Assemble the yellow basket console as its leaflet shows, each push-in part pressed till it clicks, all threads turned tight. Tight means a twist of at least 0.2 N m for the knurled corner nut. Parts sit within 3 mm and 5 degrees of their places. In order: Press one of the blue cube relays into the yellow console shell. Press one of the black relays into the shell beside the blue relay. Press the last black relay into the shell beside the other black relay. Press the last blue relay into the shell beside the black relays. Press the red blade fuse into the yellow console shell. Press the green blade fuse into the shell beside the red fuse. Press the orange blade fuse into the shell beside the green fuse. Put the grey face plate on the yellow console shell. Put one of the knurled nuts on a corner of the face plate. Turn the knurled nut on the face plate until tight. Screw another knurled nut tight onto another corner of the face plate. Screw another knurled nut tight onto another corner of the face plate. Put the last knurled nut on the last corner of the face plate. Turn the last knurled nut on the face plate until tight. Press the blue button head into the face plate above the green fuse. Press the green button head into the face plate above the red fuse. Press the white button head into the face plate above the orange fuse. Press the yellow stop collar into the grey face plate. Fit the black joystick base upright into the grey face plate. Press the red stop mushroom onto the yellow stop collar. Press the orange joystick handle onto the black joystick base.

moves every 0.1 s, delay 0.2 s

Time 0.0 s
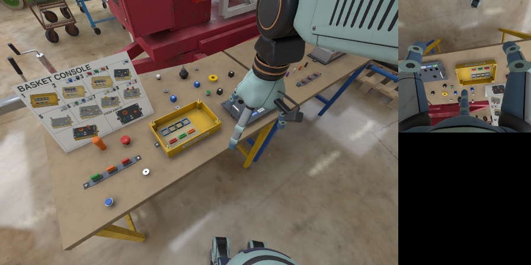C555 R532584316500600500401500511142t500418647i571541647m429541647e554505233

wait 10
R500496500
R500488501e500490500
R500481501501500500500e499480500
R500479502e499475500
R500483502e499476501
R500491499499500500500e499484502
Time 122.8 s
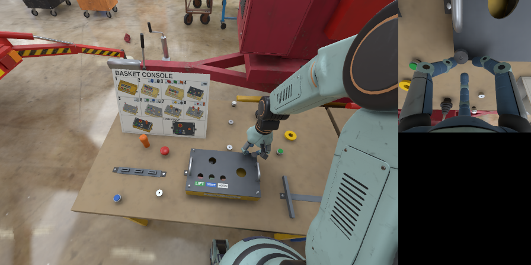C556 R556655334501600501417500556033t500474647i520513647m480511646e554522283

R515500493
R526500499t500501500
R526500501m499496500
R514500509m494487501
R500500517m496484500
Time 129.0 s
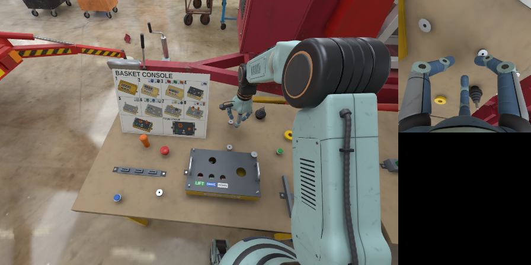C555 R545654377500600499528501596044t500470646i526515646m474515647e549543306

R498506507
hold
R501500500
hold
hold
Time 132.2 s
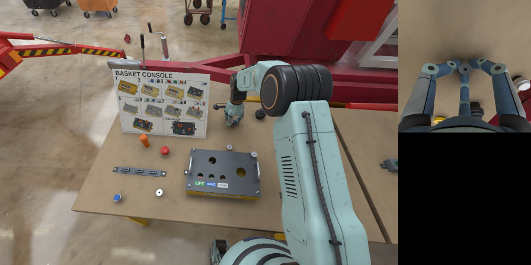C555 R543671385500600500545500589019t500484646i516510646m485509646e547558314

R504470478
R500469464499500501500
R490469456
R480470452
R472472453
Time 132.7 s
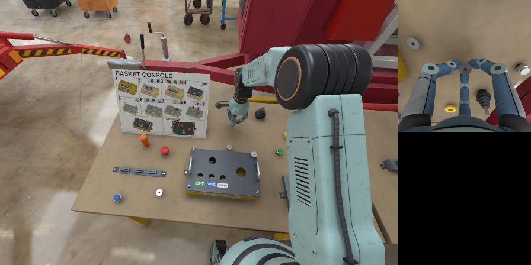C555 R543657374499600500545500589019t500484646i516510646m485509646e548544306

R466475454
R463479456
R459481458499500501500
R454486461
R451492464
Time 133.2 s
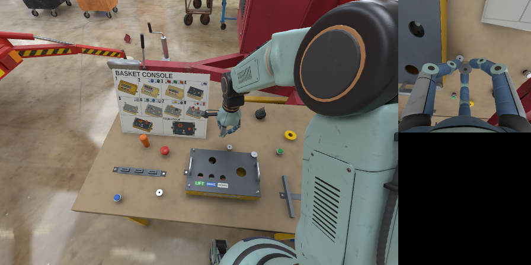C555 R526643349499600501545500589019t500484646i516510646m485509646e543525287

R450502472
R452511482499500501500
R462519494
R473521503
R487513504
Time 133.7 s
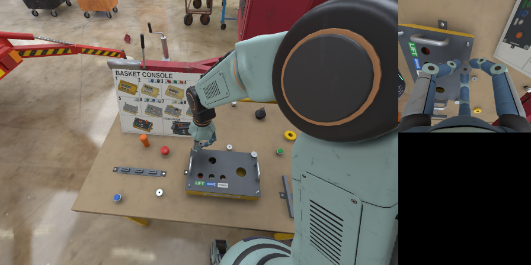C555 R500644335499600500545500589019t500484646i516510646m485509646e533521279

R496504502
hold
R500500500
R500501500
R499504500500500501500
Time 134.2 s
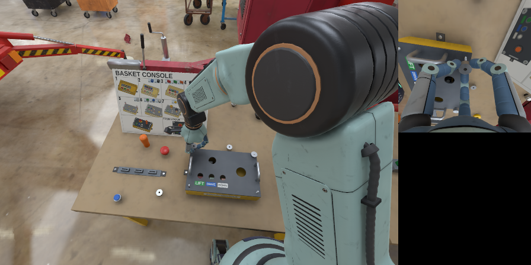C555 R495648336498600500545501589019t500484646i516510646m485509646e528525283

R499508500
R500510500
R500509500
hold
R500501500
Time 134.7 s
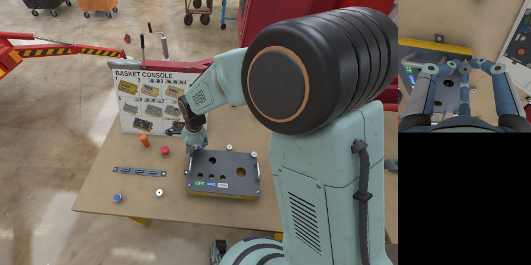C555 R495652336497600500545502589019t500484646i516510646m485509646e527526284

R500500500
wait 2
R500502500
R500504500500500499500
R499504500500500498500
R499504500
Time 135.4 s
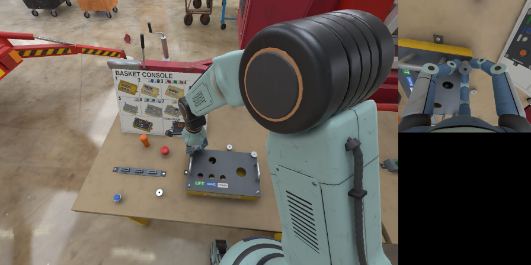C555 R495653336497600500545501589019t500484646i516510646m485509646e527527285

R500503500500500499500
hold
hold
R500500499500518500500
R500500499500537500500
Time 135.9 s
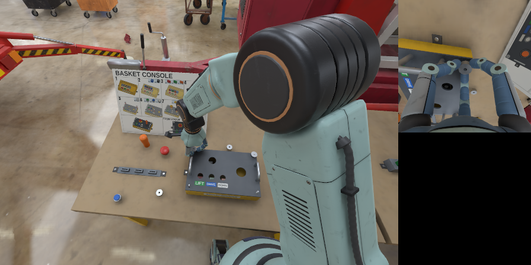C555 R495655336500600500545500589019t500484646i516510646m484509646e526528286

R500500500500543500500
R500500500500540500500t500510495i486491492m512492493
R500500500500526500500t500504498i495497498m504497498
Rt500499500i501501500m499501500
Rt500497500i502502500m497502500
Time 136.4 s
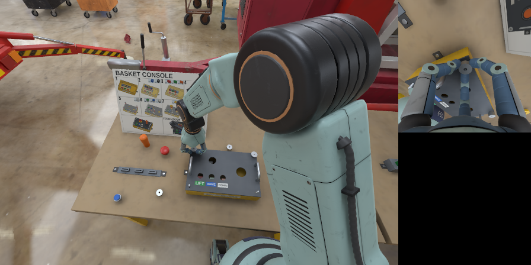C555 R495655336499600500589500545019t500484646i517509646m485509646e526528286

Rt500497500i503502500m497502500
R500500500i502502500m497501500
Rt500497500i501501500m499500500
Rm499500500
R498500499t500498500m499500500
R491500496
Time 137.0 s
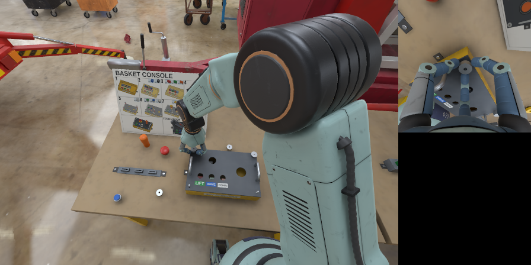C555 R495655336500600500590500543028t500479646i520511646m481511646e526528286

R486500493t500499500
R496500492
R512500494
R523500496m499500501
R524500499i495502499
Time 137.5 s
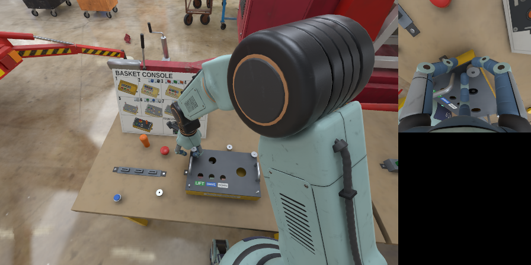C555 R492655334500600500590500543031t500477646i522511647m481511646e524528285

R513500507i488504498
R497500519
R490501530i498501500
R488500535
R488501510t500507499
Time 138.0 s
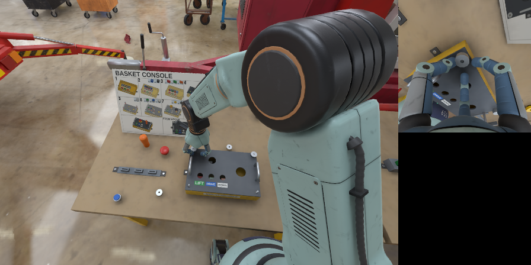C555 R498655337499600499590501543033t500473647i519512646m479512647e527528287

R486500479t500502500
R485499469
R488499475t500499500m499496499
R500500486m502491498
R516500494m501495499
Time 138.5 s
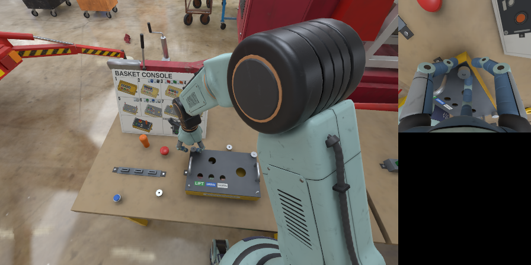C555 R491655337500600500590500543034t500477647i520512646m479521648e523529287

R526500498m500497500
R526500499i497502500m500499500
R513501507i490505499
R497500519i493501498
R490501530i497501499
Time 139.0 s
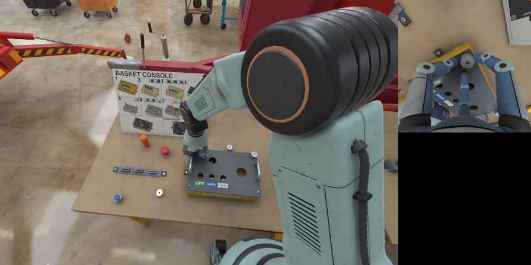C555 R499655333499600500590501543034t500477647i526511648m480511647e528526284

R488501534t500504499
R488501510t500507498i501499500
R486500480t500502499
R485499469
R487499474t500499500m498497500
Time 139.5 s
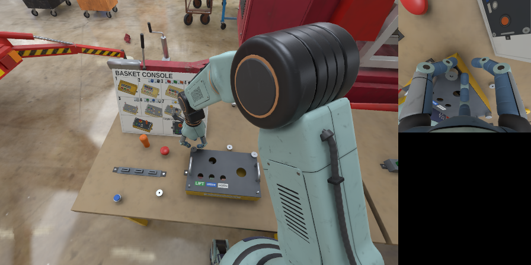C556 R495655343500600499590501543030t500477647i520512646m480512646e525531289

R500500485m501490499
R517500494m501494499
R526500498m500497500
R525500500i495506500
R513501507i489506499
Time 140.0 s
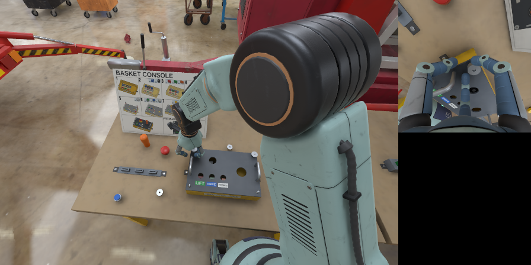C555 R493654333499600501590500543033t500476646i525507646m480513647e526527284

R498501518i491502499
R490501529i498500500
R488500534t500504499i500499500
R488501510t500507499
R486500480t500503500i501499500
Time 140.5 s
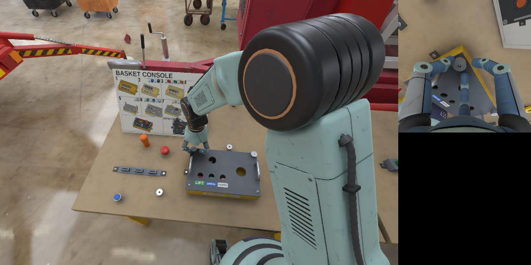C555 R497654340499600500590501543034t500471648i519513647m480512647e527529289

R485499470t500501500
R487500474t500499500m499497500
R500500485m501491499
R516500494m501494499
R526500498m499496499
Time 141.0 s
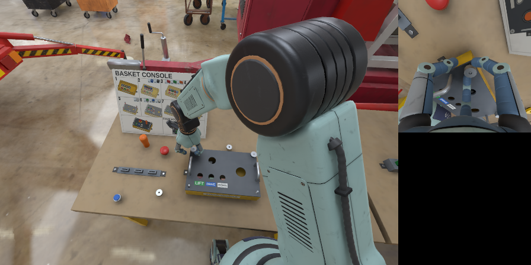C555 R490655335500600500590500543032t500477647i520512647m479516648e523529286

R526500499i497503500m500498500
R513501507i491504499
R498501518i491502498m500501500
R490501530i496502499
R488500535i499501500
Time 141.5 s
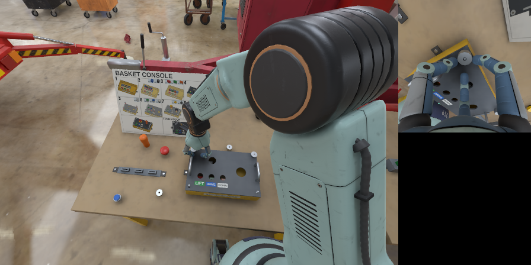C555 R499655335499600500590501543032t500476647i523510647m480511647e527527285

R488501509t500507498
R486500480t500502499
R485499470
R487500475m499496500
R500500486m502491499
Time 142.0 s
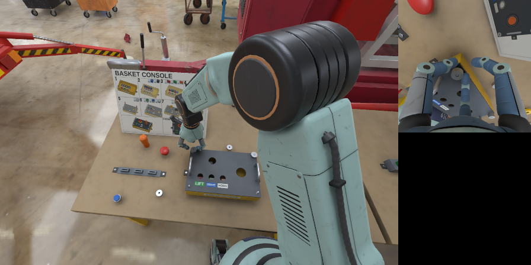C556 R493655340500600500590500543032t500477646i520512647m482518646e524530288

R517500494m501494499
R526500497m500497500
R526500499i496502500
R513501507i489505498
R497500519i492501498
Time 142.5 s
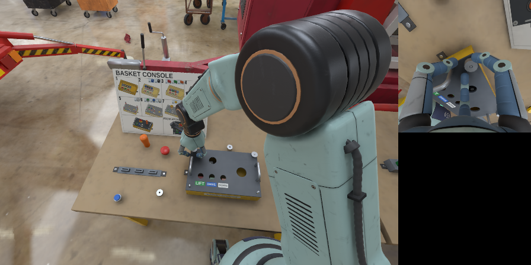C555 R496655333499600501590500543035t500477646i530508648m480511647e527526284

R490501530i498501500
R488500535
R488501510t500507499
R486500480t500502500
R485499470
